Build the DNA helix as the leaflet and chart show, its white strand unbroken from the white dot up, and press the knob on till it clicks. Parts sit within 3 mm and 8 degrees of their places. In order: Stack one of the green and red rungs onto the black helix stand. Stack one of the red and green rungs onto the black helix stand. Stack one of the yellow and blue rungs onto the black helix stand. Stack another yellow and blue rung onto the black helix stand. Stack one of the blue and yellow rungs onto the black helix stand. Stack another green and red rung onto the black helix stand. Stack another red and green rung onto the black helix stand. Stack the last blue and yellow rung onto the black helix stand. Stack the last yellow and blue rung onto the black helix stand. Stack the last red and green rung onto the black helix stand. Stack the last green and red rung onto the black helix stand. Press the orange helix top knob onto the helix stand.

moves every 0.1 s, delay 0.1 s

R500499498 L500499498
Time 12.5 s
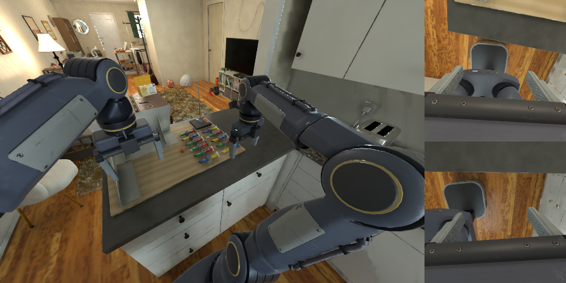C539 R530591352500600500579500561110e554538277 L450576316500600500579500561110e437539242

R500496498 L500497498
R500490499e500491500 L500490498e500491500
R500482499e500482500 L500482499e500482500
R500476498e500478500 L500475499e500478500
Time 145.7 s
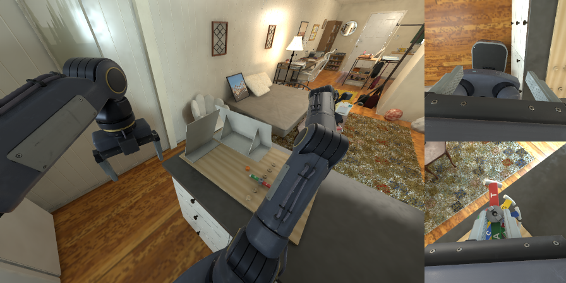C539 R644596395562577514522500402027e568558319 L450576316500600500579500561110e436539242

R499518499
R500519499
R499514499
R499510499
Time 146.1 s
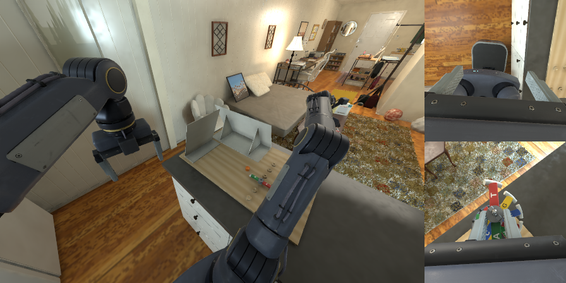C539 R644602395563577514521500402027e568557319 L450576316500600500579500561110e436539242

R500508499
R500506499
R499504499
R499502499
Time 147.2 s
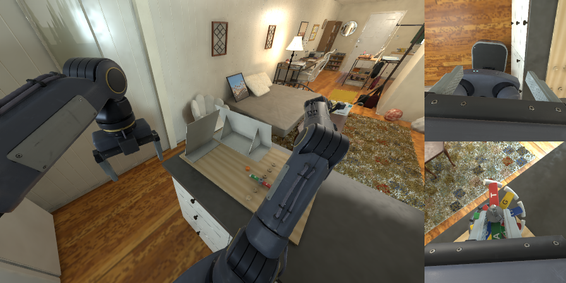C539 R644607395563577514521500402027e568557319 L450576316500600500579500561110e436539242

hold
R495495496
R488489495
R478484493500497500500
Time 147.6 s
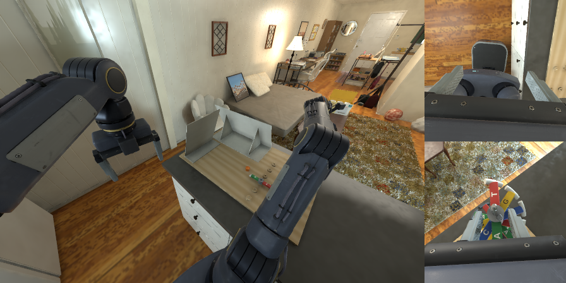C539 R643607395563577514521500402044e568557318 L450576316500600500579500561110e436539242

R469480491500490500500
R462481490500482500500
R458487488500476501500
R458497486500473501500
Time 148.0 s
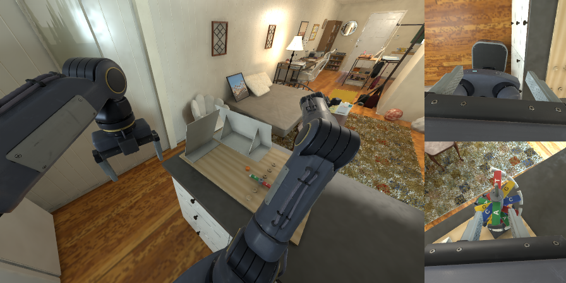C539 R631600392560577523536500407044e561547308 L450576316500600500579500561110e436539242

R459506487500472501500
R462513487500472501500
R465518487500472500500
R468522486500473500500
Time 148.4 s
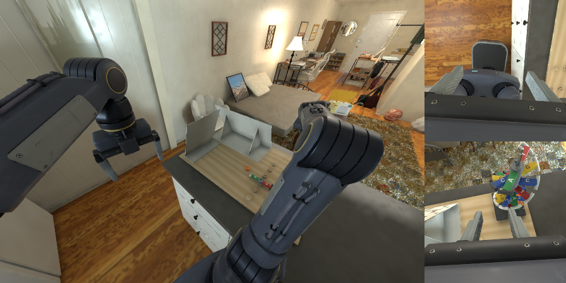C539 R613602387545577545570500429044e550539294 L450576316500600500579500561110e436539242

R470524487500472500500
R473525488500472501500
R474527489500472501500
R474529489500471500500
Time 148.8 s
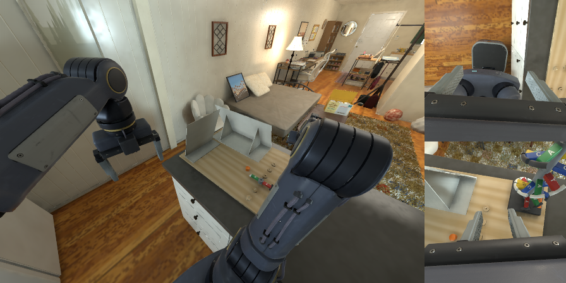C539 R601612382524577559593500462044e546536288 L450576316500600500579500561110e437539242

R476529489500472500500
R476531489500471500500
R477531489500471500500
R477532489501472500500
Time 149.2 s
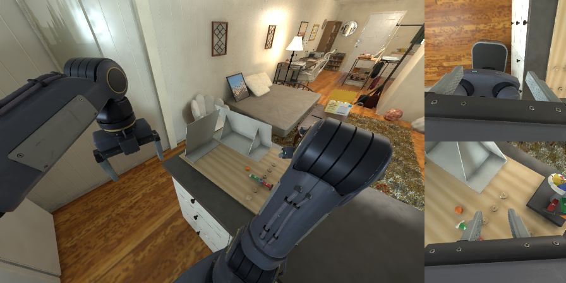C539 R590626378497577564600501503044e548538291 L450576316500600500579500561110e436539242

R477533489501472500500
R477535489500472499500
R476538489500471499500e522516526
R478537489500473500500
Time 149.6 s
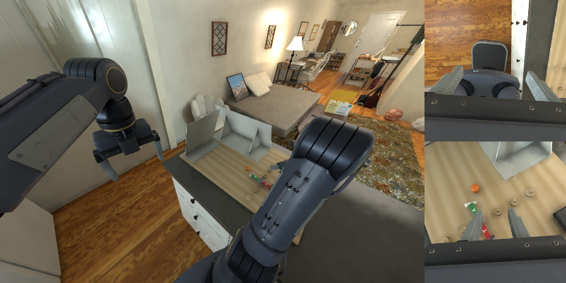C539 R580640374472577558590500543044e554542300 L450576316500600500579500561110e436539242

R481532490500477500500
R484524493500483500500
R488517494500489500500
R494509496500494500500
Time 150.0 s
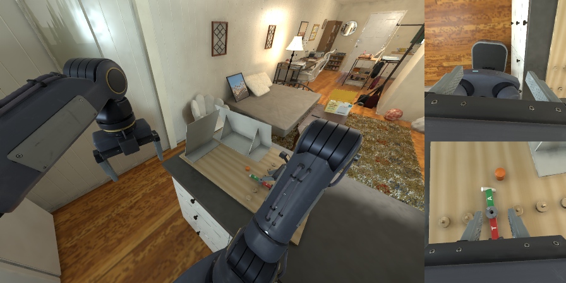C539 R572655370454577545570500571044e562549309 L450576316500600500579500561110e436539242

R498503497
hold
hold
R496509503
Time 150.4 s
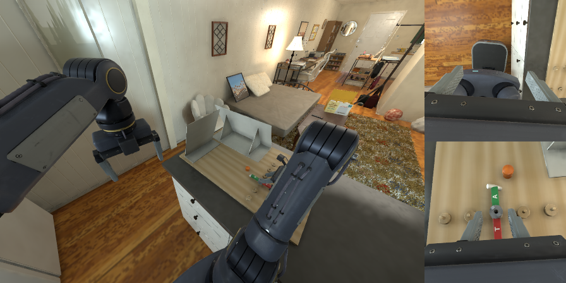C539 R570657369452577542566500575044e564550311 L450576316500600500579500561110e436539242

R492518506
R493520506
R496516503
R498511500
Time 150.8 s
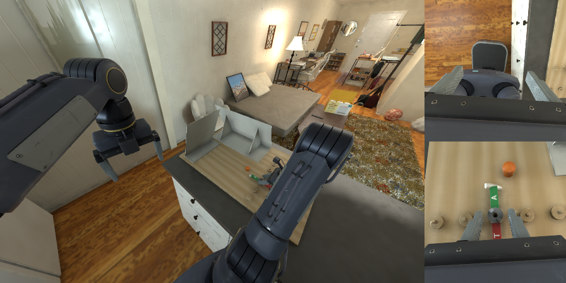C539 R568664372452577542567500575044e566553315 L450576316500600500579500561110e436539242

R499507498500500500460
R500502498500500500460
R500500499501500500460
hold
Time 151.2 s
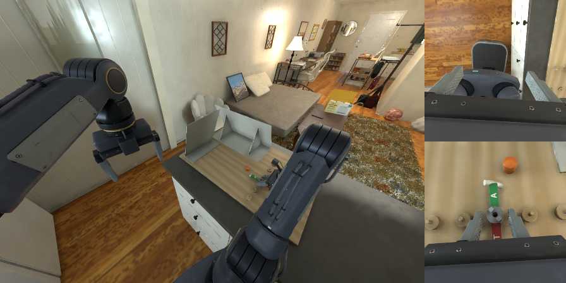C539 R568667372452577542567500575044e567555317 L450576316500600500579500561110e436539242

R500499499500500500460
hold
R500498498
R500493498
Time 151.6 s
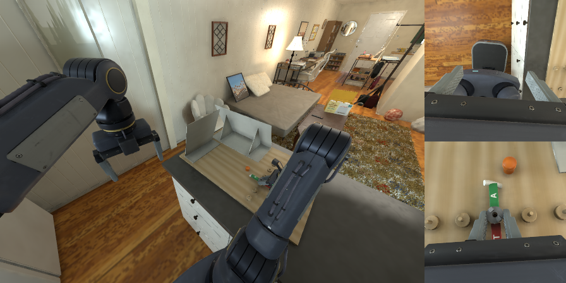C539 R568667372452577543567500575027e567556317 L450576316500600500579500561110e436539242

R500486499
R500475499500501500500
R503465499500503500500
R511453500500507500500
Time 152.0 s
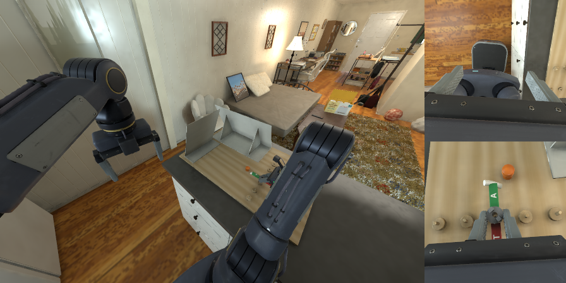C539 R568660372453577543568500574027e565552314 L450576316500600500579500561110e436539242

R521446501500512500500
R527442502500516500500
R529444502500518500500
R532445504501520500500
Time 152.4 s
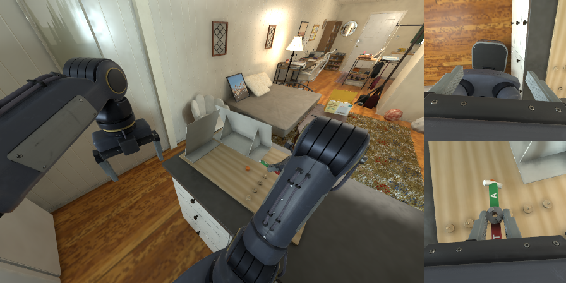C539 R577637373462577551580500559027e557543303 L450576316500600500579500561110e436539242

R534447505501521500500
R536447507500523500500
R537448507500525500500
R540450508501526500500
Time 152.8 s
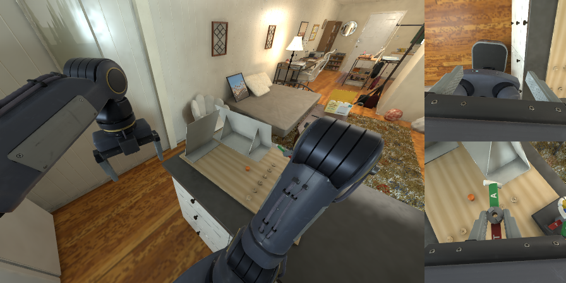C539 R592614376481577561595500530027e550539294 L450576316500600500579500561110e436539242

R541453510501527500500
R544456512500528500500
R547456514500529500500
R549462516501529500500
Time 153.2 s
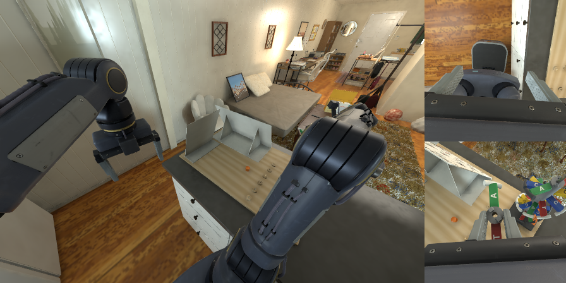C539 R611595381506577563600500490027e549538292 L450576316500600500579500561110e436539242

R551468518501529499500
R555478522501529499500
R553490523501527500500
R542505519501522500500
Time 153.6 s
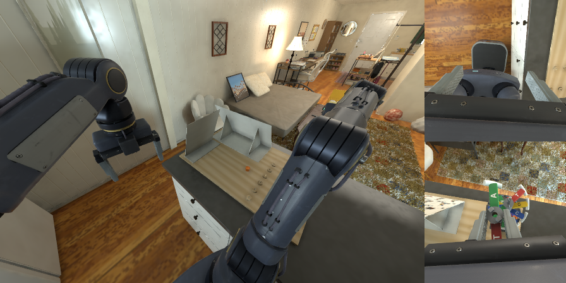C539 R633583390532577555587500451027e556543302 L450576316500600500579500561110e436539242

R528515514500517499500
R513515506500510499500
R503511500
R500506497
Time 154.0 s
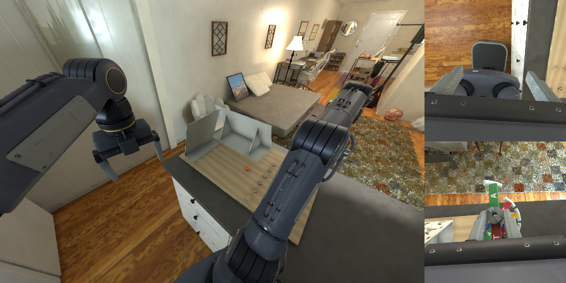C539 R644588396543577547574499433027e562551314 L450576316500600500579500561110e436539241

hold
hold
hold
hold
R499500498
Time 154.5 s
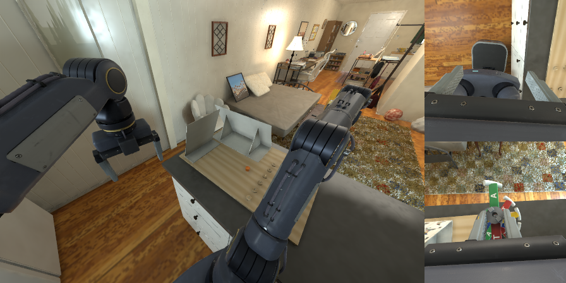C539 R644590396543577547575500433027e562551314 L450576316500600500579500561110e436539242

R500501499501500500500
R500502499
R500504498
R499505498
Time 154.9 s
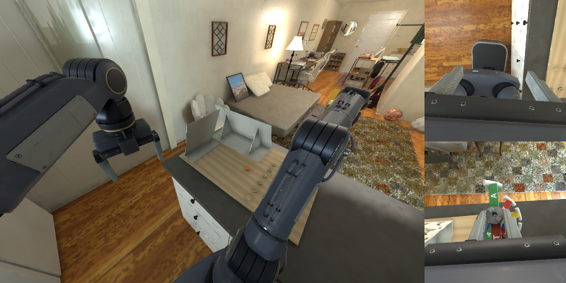C539 R644591396543577548575500433027e562550314 L450576316500600500579500561110e436539242

R499505498
R500504498
R500504498
R500505498
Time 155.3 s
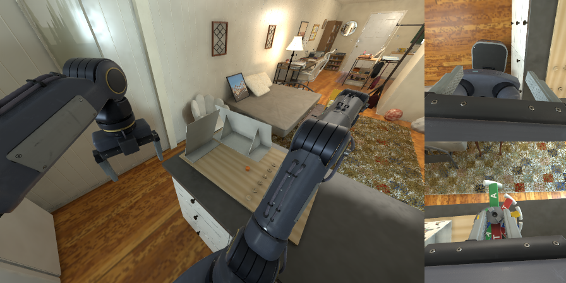C539 R644593396543576548575500433027e561550313 L450576316500600500579500561110e436539242

R500505498
R499505498
R499504499
R499502499
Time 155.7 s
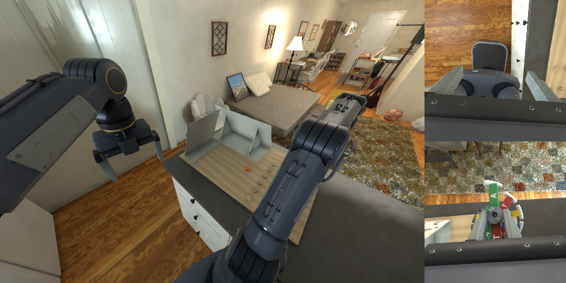C539 R644596396543576548574500433027e561550313 L450576316500600500579500561110e436539242

hold
hold
hold
R499503499
R499506499
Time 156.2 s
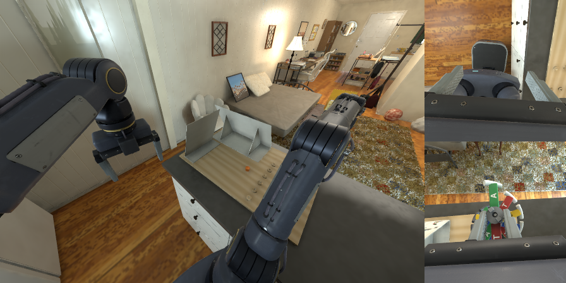C539 R644597396543576548574500433027e561550313 L450576316500600500579500561110e436539242

R500508499
R499507499e504502498
R499505499e504501498
R499503499
